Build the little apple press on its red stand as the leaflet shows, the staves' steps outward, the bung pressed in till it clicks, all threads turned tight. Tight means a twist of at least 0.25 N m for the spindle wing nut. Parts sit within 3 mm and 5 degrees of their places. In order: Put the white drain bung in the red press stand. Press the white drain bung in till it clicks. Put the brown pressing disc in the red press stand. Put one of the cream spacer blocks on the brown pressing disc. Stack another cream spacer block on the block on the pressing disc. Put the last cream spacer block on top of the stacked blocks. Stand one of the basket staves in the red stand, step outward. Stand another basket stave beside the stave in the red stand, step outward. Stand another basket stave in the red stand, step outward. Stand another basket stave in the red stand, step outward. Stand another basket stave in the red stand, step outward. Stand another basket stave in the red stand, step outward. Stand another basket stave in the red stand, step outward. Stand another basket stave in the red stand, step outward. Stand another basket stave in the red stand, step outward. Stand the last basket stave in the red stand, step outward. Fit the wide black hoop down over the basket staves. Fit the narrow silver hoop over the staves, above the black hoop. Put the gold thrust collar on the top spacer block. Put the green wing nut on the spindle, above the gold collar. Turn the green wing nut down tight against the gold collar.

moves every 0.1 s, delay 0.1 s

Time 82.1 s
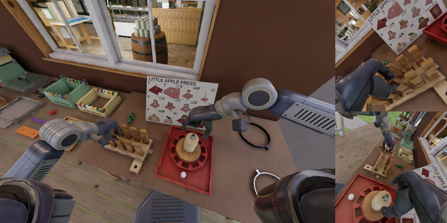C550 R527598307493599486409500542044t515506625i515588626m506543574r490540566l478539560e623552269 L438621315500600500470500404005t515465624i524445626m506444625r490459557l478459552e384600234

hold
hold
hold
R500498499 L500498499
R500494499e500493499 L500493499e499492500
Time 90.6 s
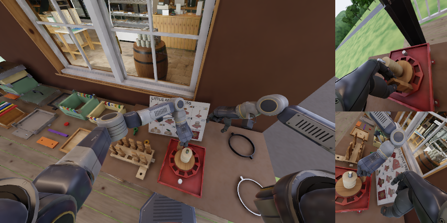C550 R560618328494600494427500568044t515506625i515588626m506543574r490540566l478539560e627563251 L521654322506600502465501594005t515465624i524445626m506444625r490457555l478458551e447593309

L499501498
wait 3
L499500499t501490497i499506498m500503499
Lt500501500i500501500m500501500
Lt500502500i500498500m500499500
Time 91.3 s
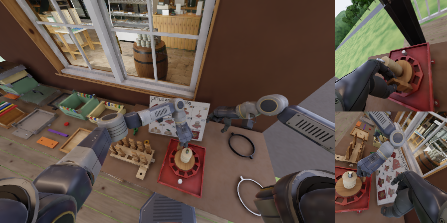C550 R560618328494600494427500568044t515506625i515588626m506543574r490540566l478539560e627563251 L521655322506600502465501594008t515466625i524444626m506444626r490457555l478458551e447594309

Lt500502500i500497500m500497500
L499497499t500503500i500496500m500496500
L499492499t500507500i500491500m500491500r500501502l500501501
L499486499t500510500i500487500m500487500r500502506l501503503e497492503
L498480499t500507500m500490500r500501504l500501504e496489505
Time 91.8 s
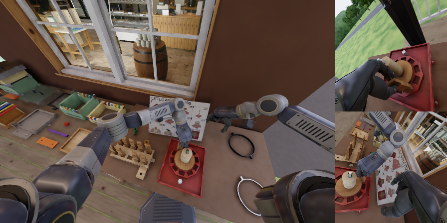C550 R560618328494600494427500568044t515506625i515588626m506543574r490540566l478539560e627563251 L521653322506600502465501594020t515472625i524437626m506437625r490458557l478459551e446592309

L496474499500498500500r500501503l500501503
L493472499500495500500r500501505l501501505
L487475501500490500500
L480481502500485500500r500500504l501500504
